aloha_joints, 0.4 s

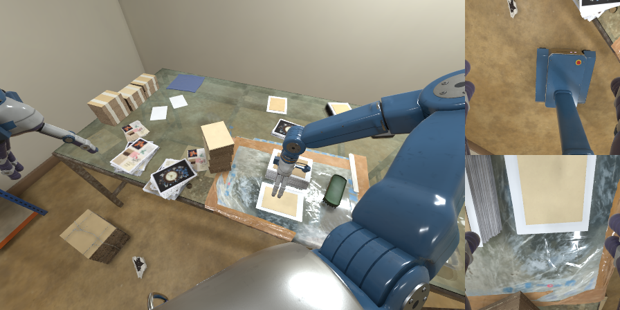R joints 148 60 122 -85 -46 -97, 405 -377 138, 0 1 -100, -72 69 1, 121, tips 0 -69 146, 12 68 147, -12 69 147. L joints 160 0 89 0 -70 90, 548 226 445, 0 0 -100, 0 -100 0, 126, tips 0 75 145, 12 -74 147, -12 -74 147. Torso joints 771. Camera 150 -32 767, 56 -28 -78, -43 -90 1
[2.788, 0.000, 1.547, 0.000, -1.225, 1.571, 1.00, 0.000, 0.075, 0.145, 0.012, -0.074, 0.147, -0.012, -0.074, 0.147, 2.577, 1.051, 2.135, -1.485, -0.811, -1.694, 0.96, 0.000, -0.069, 0.146, 0.012, 0.068, 0.147, -0.012, 0.069, 0.147, 0.771]

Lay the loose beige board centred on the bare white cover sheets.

[2.787, 0.001, 1.546, 0.000, -1.225, 1.571, 1.00, 0.000, 0.075, 0.145, 0.012, -0.074, 0.147, -0.012, -0.074, 0.147, 2.573, 1.046, 2.134, -1.482, -0.805, -1.695, 0.96, 0.000, -0.070, 0.146, 0.012, 0.069, 0.147, -0.012, 0.069, 0.147, 0.771]
